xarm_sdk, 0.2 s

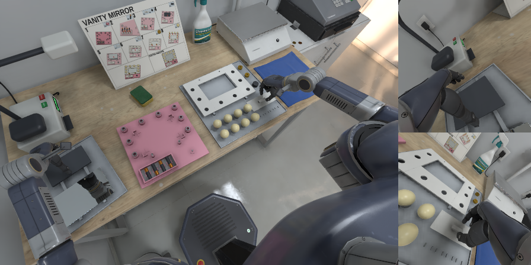R 449 -426 935, 0 0 -100, 100 2 0, 13, tips 15 27 125, 15 66 126, 7 43 74, -10 40 66, -22 39 60. L 572 436 941, 0 -1 -100, -98 -18 0, 96, tips 15 12 123, 21 -106 124, 4 -106 125, -13 -107 122, -28 -104 102. Base. Camera 153 118 1611, 37 -24 -90, -49 -87 3
right.set_servo_cartesian([449.3, -425.8, 935.3, -179.8, 0.0, 91.3])
right.set_gripper_position(115)
right.move_thumb(15.2, 26.9, 124.9)
right.move_index(15.4, 66.4, 125.8)
right.move_middle(6.6, 43.4, 73.9)
right.move_ring(-10.0, 40.2, 65.9)
right.move_little(-21.5, 38.7, 59.7)
left.set_servo_cartesian([571.6, 435.7, 941.1, 180.0, -0.3, -79.8])
left.set_gripper_position(850)
left.move_thumb(15.0, 12.0, 123.1)
left.move_index(21.1, -105.7, 124.2)
left.move_middle(4.0, -106.2, 125.3)
left.move_ring(-12.5, -106.9, 121.5)
left.move_little(-28.1, -104.4, 102.2)
base.move(0.0, 0.0, 0.0)

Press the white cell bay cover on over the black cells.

right.set_servo_cartesian([449.7, -425.1, 916.7, -179.9, 0.0, 91.3])
right.set_gripper_position(116)
right.move_thumb(15.2, 27.1, 124.8)
right.move_index(14.9, 66.8, 125.5)
right.move_middle(6.5, 43.5, 74.1)
right.move_ring(-10.0, 40.3, 65.3)
right.move_little(-21.3, 38.7, 59.8)
left.set_servo_cartesian([571.7, 435.9, 941.0, 179.9, -0.4, -79.8])
